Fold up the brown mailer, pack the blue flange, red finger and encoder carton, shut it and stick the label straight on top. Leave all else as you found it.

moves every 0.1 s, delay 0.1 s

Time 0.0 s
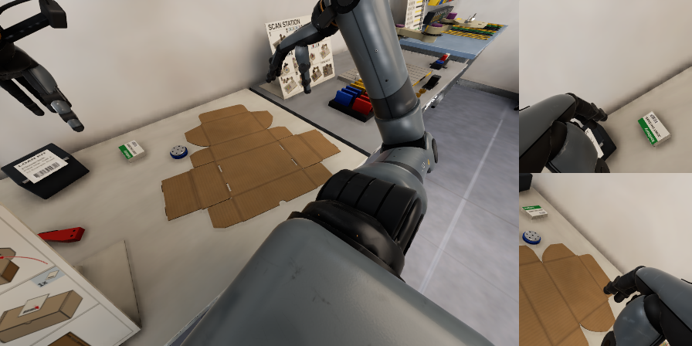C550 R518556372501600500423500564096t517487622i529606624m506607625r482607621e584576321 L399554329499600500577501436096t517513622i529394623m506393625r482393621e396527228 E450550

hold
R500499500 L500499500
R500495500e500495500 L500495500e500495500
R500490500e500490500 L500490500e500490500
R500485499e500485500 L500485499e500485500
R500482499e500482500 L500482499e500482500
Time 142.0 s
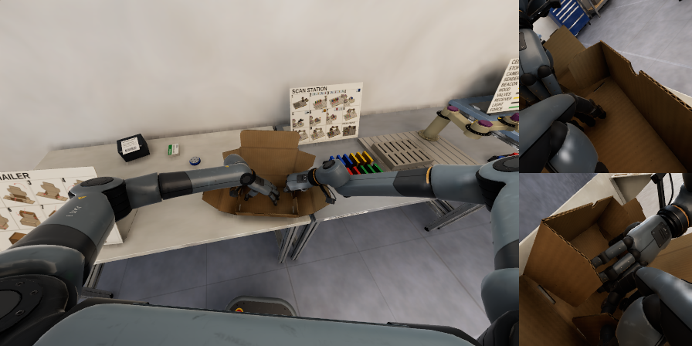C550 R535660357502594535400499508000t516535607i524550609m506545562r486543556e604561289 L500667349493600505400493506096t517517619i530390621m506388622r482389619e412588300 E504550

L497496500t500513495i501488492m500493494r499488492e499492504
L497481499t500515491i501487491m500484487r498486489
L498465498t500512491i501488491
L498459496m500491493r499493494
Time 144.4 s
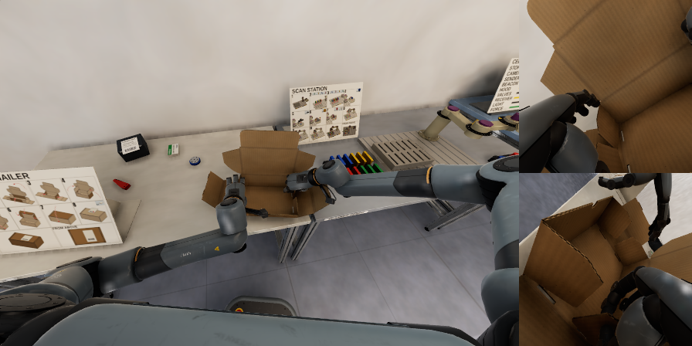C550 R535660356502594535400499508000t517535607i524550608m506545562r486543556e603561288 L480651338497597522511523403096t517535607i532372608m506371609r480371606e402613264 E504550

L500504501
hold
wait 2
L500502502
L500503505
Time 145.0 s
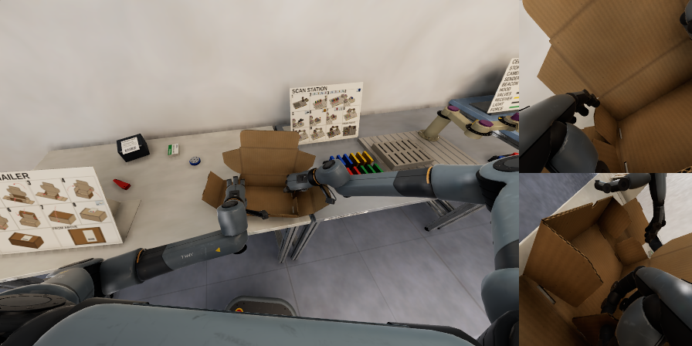C550 R535660356502594535400499508000t517535607i524550608m506545562r486543556e603561288 L480652338497597522512523403096t517535607i532372608m506371609r480371606e403614263 E504550

L500505508
L500507510
L500508510500501500500
L501508509
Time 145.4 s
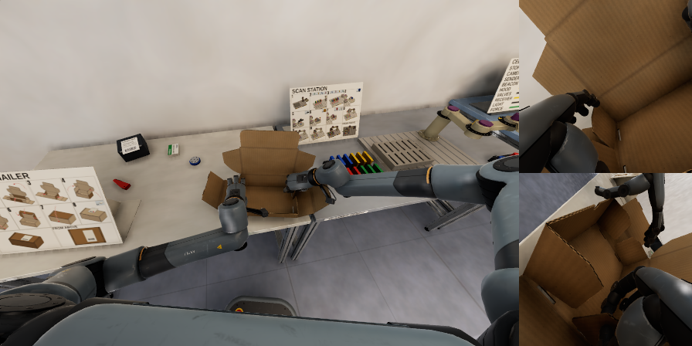C550 R535660356502594535400499508000t517535607i524550608m506545562r486543556e603561288 L480654341497597522512522403096t517536607i532372608m506371609r480371606e404614264 E504550

L500509507e502499505
L501508504t500499501e501499504
L500507502
L500507501t500498501
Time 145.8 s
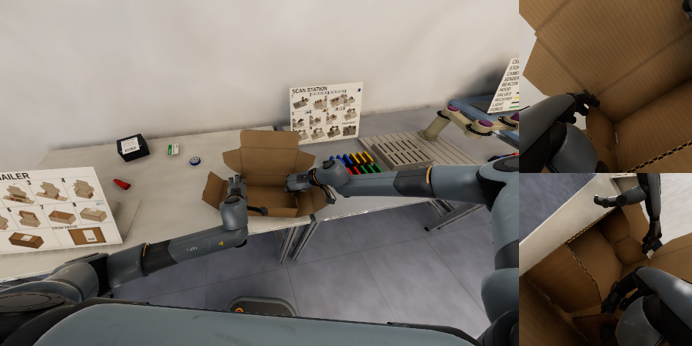C550 R535660356502594535400499508000t517535607i524550608m506545562r486543556e603561289 L480657344497597523511523403096t517536607i532372608m506370608r480371606e404613266 E504550

Lm500502502
L499505501t500499500m500504503
hold
Lm500505504
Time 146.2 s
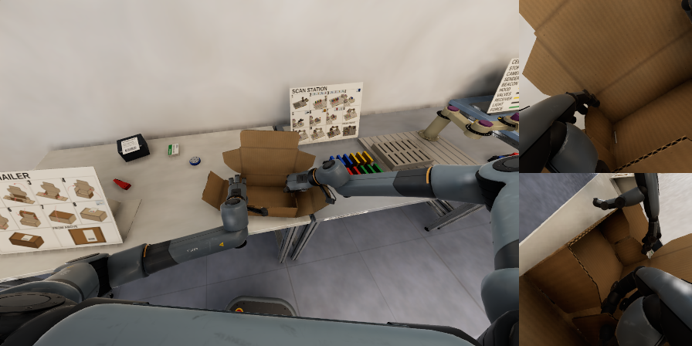C550 R535660357502594535400499508000t517535607i524550608m506545562r486543556e603561289 L480658344497597524511524404096t517535608i532372608m506368607r480371606e404614266 E504550

Rt504507497i500493494m500500501 Lm500505504
Rt501502499i500498498 Lm500506504
Rt500499500i500501500 Lm500506504
Ri500502500 Lt501501499m500506504
Rt500498500i500502500 Lm500506504
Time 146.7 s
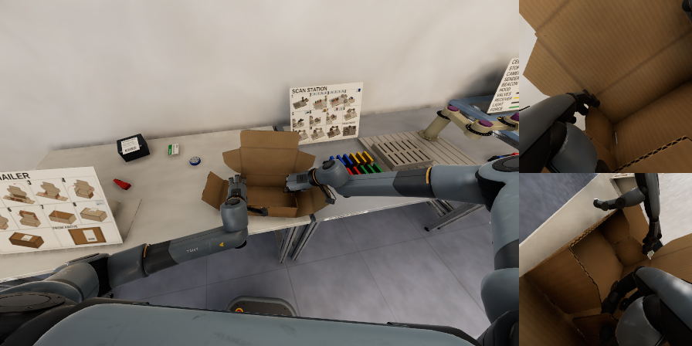C550 R535660356502594535400499508000t517533607i524551608m506545562r486543556e603561289 L480658344497597525511525404096t517534608i532372608m506369608r480371606e404614266 E504550

Rt500498500i500503500 Lm500507504
Rt500494501i501507500m500500502r500499502 Lt500501499
Rt500491501i501511500m500499505r500499505
Rt500494501i501509501m500499510r500499506 Lm500507504
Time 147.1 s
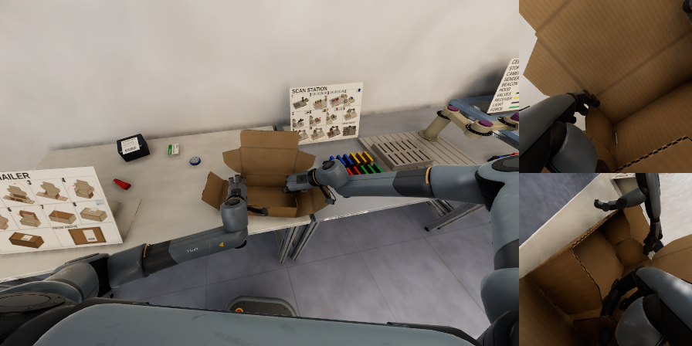C550 R535660356502594534400499508006t517529608i525556608m506545563r487542557e603561289 L480658344497597525511525404096t517535608i532372608m506369608r480371606e404614266 E504550

Rt501498499r500499505 Lm500508505
Rm500500508r500499505
R500500501t500502499i500501500m500500504r500499504 Lt499501499
R500498500t500502500r500499503 Lm500509505
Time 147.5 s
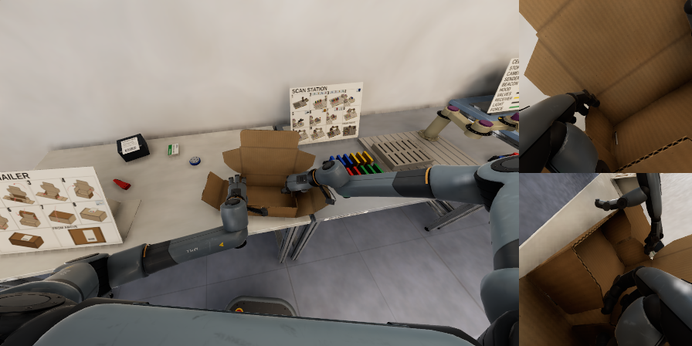C550 R535661356502594534400499508012t517525608i525563609m506544574r487541564e603561289 L480657344497597525511525404096t517535607i532372608m506369609r480371606e404614266 E504550

R500494500
R500490499
R501481498
R503473496498500501500 Lm500510504
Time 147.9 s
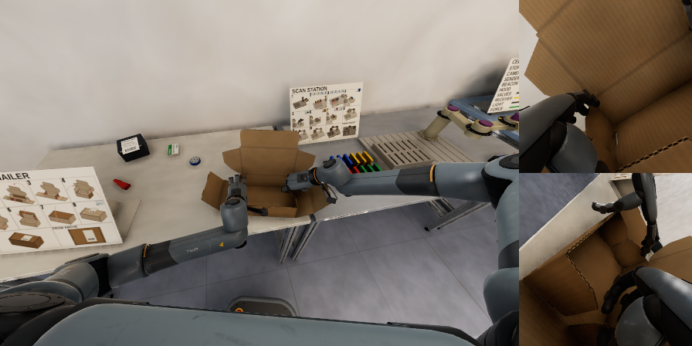C550 R535657355502594534400499508011t517527608i526564609m506544575r487540566e604559288 L480657344497597525511525404096t517536607i532372608m506369609r480371606e404614266 E504550

R509467494493500502500t500501500 Lt500499500
R515465491488500504500t500502500
R522463489484500506500
R526464489480500506500
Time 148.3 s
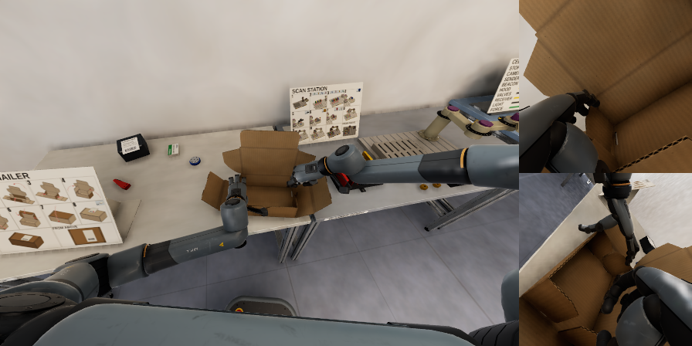C550 R540642351497597523400495508010t517528608i526564609m506544575r487540566e607547285 L480657345497597525511525404096t517535608i532372608m506371609r480371606e404614266 E504550

R522472491482500505500 Lt500501499
R515481494488500504500 Lm500509505
R508491498493500502500
Lt500501499m500509505
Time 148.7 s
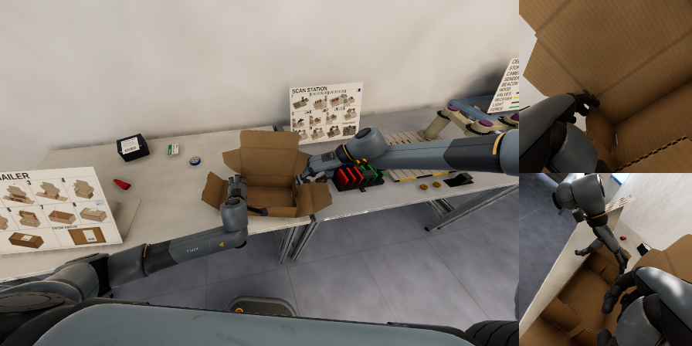C550 R548631346490599502401489510009t517528608i526564609m506544575r487540566e608539282 L480657345497597525511525404096t517535608i532372608m506371609r480371606e404614266 E504550

R500501501 Lt500501499
hold
Lt500501499
hold
R499500501e498496501
R498500501
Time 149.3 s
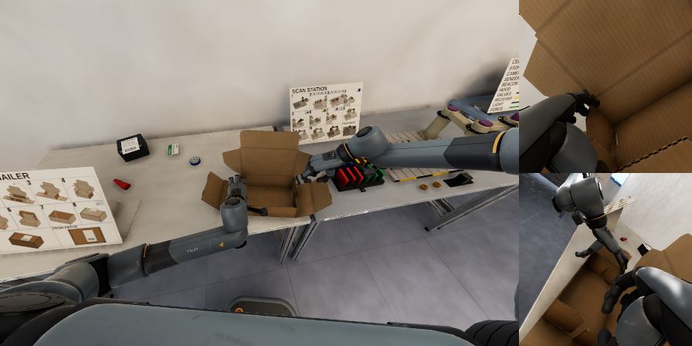C550 R548631346490599501401490510009t517528608i526564609m506544575r487540566e608539282 L480657345497597525511526404096t517535607i532372608m506371609r480371606e404614266 E504550

hold
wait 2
Rt500499501i500501502m500500501
Rt499493507i501510510m500501511r500499505
Rt499479515i502525516m500512532r500503526
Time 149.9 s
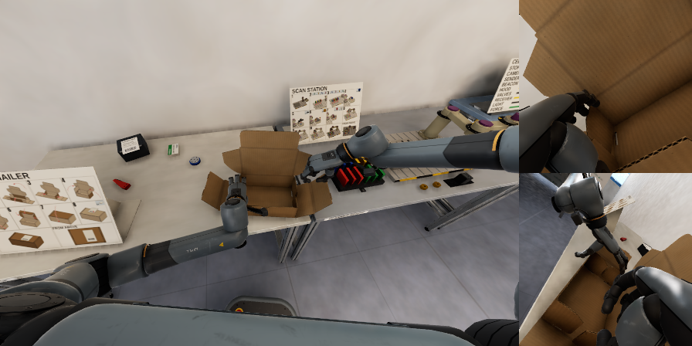C550 R547631346490599501401490510010t517528608i526564610m506544575r487540566e607538282 L480657345497597525511526404096t517535607i532372608m506371609r480371606e404614266 E504550

Rt500467513i503533511m500542545r498529550
Rt501468506i503528503m500554536r496556547
Ri501514499m500543515r496555526
Rt500491498i501506499m500523501r497535504
